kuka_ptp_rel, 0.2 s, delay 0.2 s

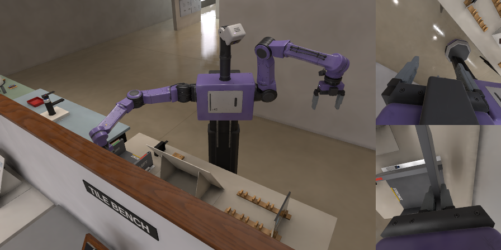R joints 98 80 74 66 63 101 -106, 461 -641 197, 0 0 -100, 86 -50 0, 16. L joints 170 -14 -52 101 48 -101 -22, 346 465 499, 0 0 -100, 0 -100 0, 94. Torso joints 802. Base. Camera 1467 -41 1157, -82 -12 -56, -10 99 -6

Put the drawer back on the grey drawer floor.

R: PTP_REL {A1 0.21, A2 0.81, A3 -0.50, A4 -3.81, A5 0.69, A6 -0.40, A7 -4.51}
R: GRIP(0.0)
L: PTP_REL {A1 -0.13, A2 0.16, A3 -0.01, A4 -0.14, A5 -0.01, A6 0.04, A7 -0.01}
